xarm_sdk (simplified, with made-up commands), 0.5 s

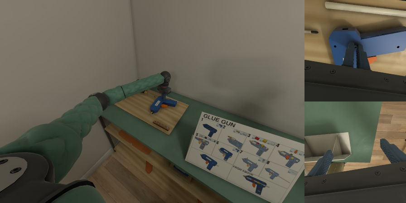R 645 -560 1168, 0 0 -100, 0 -100 0, 110. L 906 201 856, 0 0 -100, -38 -92 0, 8. Base. Head 20 40. Camera 143 25 1481, 71 26 -65, 34 -94 -1
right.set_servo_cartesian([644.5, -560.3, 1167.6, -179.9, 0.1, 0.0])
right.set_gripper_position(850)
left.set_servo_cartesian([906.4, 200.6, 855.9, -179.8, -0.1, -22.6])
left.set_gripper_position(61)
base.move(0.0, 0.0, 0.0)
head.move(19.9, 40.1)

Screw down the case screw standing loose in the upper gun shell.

right.set_servo_cartesian([644.7, -560.4, 1167.4, -180.0, 0.1, 0.0])
left.set_servo_cartesian([906.3, 200.4, 855.4, -179.9, 0.0, -86.8])
left.set_gripper_position(40)
